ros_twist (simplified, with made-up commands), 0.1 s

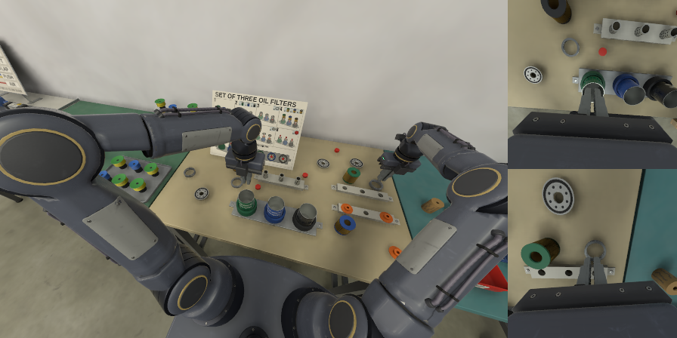R 586 -385 65, 2 1 -100, 10 -100 -1, 5. L 372 130 152, 0 0 -100, 0 -100 0, 5. Base. Camera 48 19 621, 62 16 -77, 25 -97 0

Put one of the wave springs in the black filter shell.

right_twist: {linear: {x: 0.015, y: -0.017, z: -0.030}, angular: {x: 0.01, y: 0.03, z: 0.01}}
right_gripper: {position: 0.008}
left_twist: {linear: {x: 0.000, y: 0.000, z: 0.000}, angular: {x: 0.00, y: 0.00, z: 0.00}}
left_gripper: {position: 0.008}
cmd_vel: {linear: {x: 0.000, y: 0.000}, angular: {z: 0.00}}
